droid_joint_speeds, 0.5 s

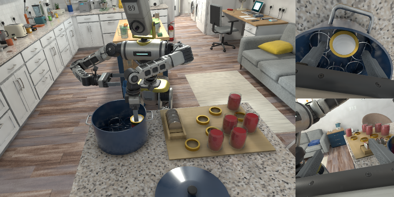R joints 24 66 -35 125 -26 54 -84, 298 -91 1128, -16 99 0, 99 16 1, 104. L joints 107 15 -109 70 -70 82 -23, 526 70 1059, 0 0 -100, 96 27 0, 83. Torso joints 467. Base. Camera 1315 364 1664, -82 -24 -53, -24 97 -7

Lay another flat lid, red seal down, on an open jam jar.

[0.00, 0.00, 0.00, 0.00, 0.00, 0.00, 0.00, 0.06, 0.14, 0.34, 0.13, 0.42, -0.03, 0.14, -0.74, 0.30, 0.000, 0.000, 0.000, 0.000]
